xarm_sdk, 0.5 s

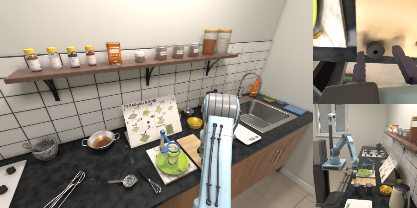R 409 -340 42, -1 0 -100, 27 -96 0, 46. Base. Camera 23 145 731, 79 -38 -48, -43 -90 0
arm.set_servo_cartesian([408.7, -340.3, 41.6, -179.8, 0.3, 15.9])
arm.set_gripper_position(548)
base.move(0.0, 0.0, 0.0)

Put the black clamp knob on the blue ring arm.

arm.set_servo_cartesian([409.3, -343.9, 28.7, -179.8, 0.2, 15.9])
base.move(0.0, 0.1, 0.0)
